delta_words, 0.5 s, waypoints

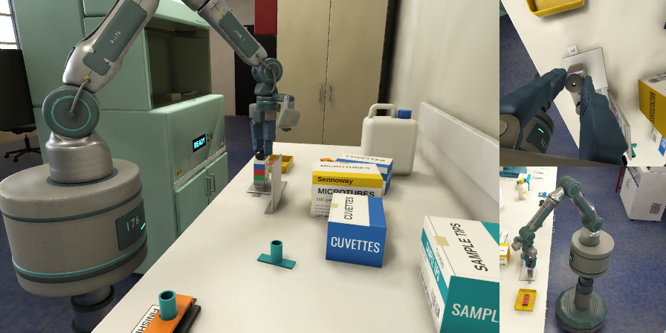R 53 281 1068, 1 100 0, 68 0 -73, 28. Camera 399, 0 30 95, 100 1 0

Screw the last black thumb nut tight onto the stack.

R left 2 near 1 cw 8 close 9
